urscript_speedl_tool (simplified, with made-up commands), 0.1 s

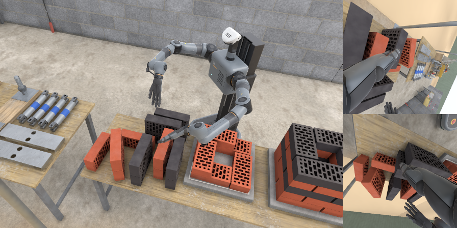R -102 1078 1197, -46 8 -88, 28 96 -6, 28, tips 58 103 74, 33 142 97, 6 153 101, -22 144 98. L 2 1054 913, -79 -11 61, 36 -88 30, 28, tips 58 -103 74, 33 -142 96, 6 -153 102, -22 -145 97. Base. Camera 1455, 3 72 69, 100 -5 0

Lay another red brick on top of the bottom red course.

right: speedl(in_tool([0.000, 0.000, 0.000, 0.00, 0.00, 0.00]), a=5)
right: rq_move(180)
right: set_thumb([0.000, 0.000, 0.000])
right: set_index([0.000, 0.000, 0.000])
right: set_middle([0.000, 0.000, 0.000])
right: set_ring([0.000, 0.000, 0.000])
left: speedl(in_tool([0.000, 0.000, 0.000, 0.00, 0.00, 0.00]), a=5)
left: rq_move(181)
left: set_thumb([0.000, 0.000, 0.000])
left: set_index([0.000, 0.000, 0.000])
left: set_middle([0.000, 0.000, 0.000])
left: set_ring([0.000, 0.000, 0.000])
set_base([0.293, 0.000, 0.03])
